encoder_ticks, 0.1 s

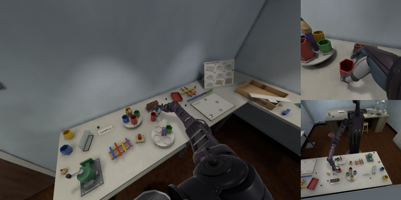R joints 31 40 -20 46 93 -46 -19, 567 -343 75, 10 58 -81, 99 -16 0, 40, tips 12 3 104, 12 76 105, 5 36 62, -8 34 55, -18 33 50. Torso joints 761. Base. Head -31 42. Camera 123 -46 709, 64 -38 -67, -51 -86 0
2401,2500,1819,2566,3109,1524,1831,40,12,3,104,12,76,105,5,36,62,-8,34,55,-18,33,50,761,0,0,2048,1700,2527

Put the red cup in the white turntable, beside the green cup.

2402,2494,1819,2560,3107,1527,1827,40,13,3,104,12,76,105,5,37,62,-8,34,54,-18,33,50,761,0,0,2048,1701,2527
